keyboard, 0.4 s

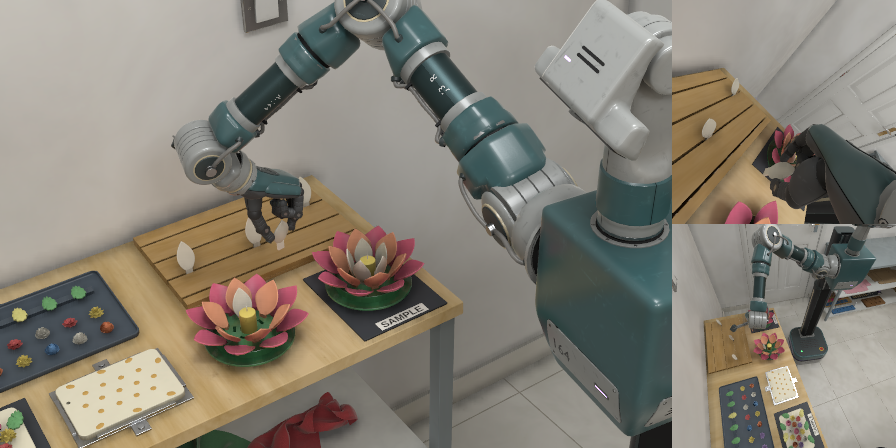R -133 906 1300, 10 99 -2, 78 -6 63, 14, tips 15 27 124, 15 67 125, 7 44 64, -10 41 58, -22 41 52. Base. Camera 1035, -3 57 82, 100 5 0

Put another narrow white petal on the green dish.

> a13 f1 s40 q41 j1 x14
